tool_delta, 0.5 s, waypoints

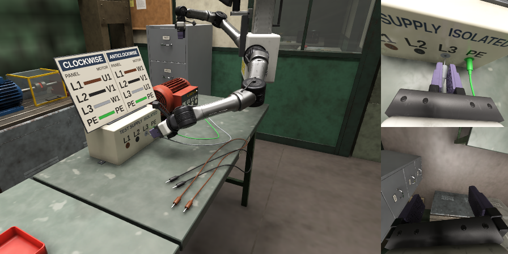R -69 121 1935, 0 100 0, -12 0 -99, 94. L -151 437 911, -75 54 38, 46 0 89, 13. Camera 1374, 0 41 91, 100 0 0

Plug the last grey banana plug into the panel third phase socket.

R500500500500500501500 L513500519501500500487
